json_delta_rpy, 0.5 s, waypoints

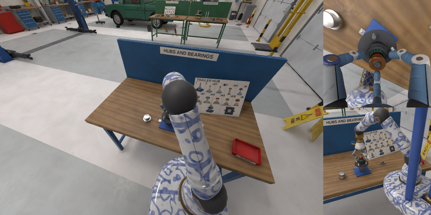R 521 125 156, 0 0 -100, -16 -99 0, 60, tips 0 -38 140, 33 19 139, -33 19 139. Base. Camera 19 156 760, 67 4 -75, 6 -100 0

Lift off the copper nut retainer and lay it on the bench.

{"arm": {"position": {"x": 0.0, "y": 0.0, "z": 0.1}, "grip": 0.22, "thumb": {"thumb_x": 0.0, "thumb_y": 12.0, "thumb_z": -7.0}, "index": {"index_x": -13.4, "index_y": -7.5, "index_z": -7.2}, "middle": {"middle_x": 13.4, "middle_y": -7.5, "middle_z": -7.2}}, "base": {"forward": 0.1, "left": 0.2, "turn_left": 0.0}}
